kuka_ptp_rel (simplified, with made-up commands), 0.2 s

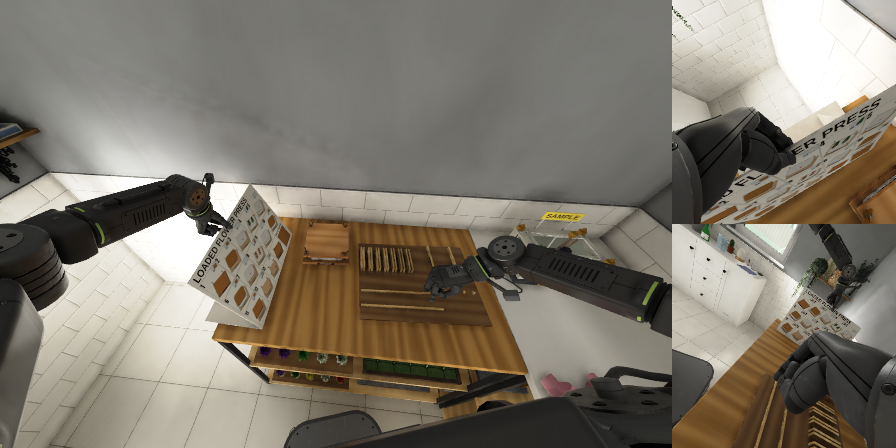R joints 17 81 -46 103 131 -54 -83, 355 -311 1041, -12 23 -97, 26 95 19, 0, tips 18 37 67, 15 40 104, 5 36 63, -9 34 55, -19 33 50. L joints 88 33 -110 61 88 -58 114, 670 240 1084, 15 -56 -81, -26 -82 52, 0, tips 13 -32 104, 20 -42 106, 4 -42 105, -8 -34 48, -18 -35 43. Torso joints 926. Base. Head -10 46. Camera 134 -15 1597, 69 -12 -72, -17 -99 0

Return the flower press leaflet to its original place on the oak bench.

L: PTP_REL {A1 2.08, A2 -1.17, A3 -1.77, A4 4.22, A5 -4.28, A6 -1.97, A7 6.38}
L: SET_ring({ring_x 0.0, ring_y -0.9, ring_z -0.8})
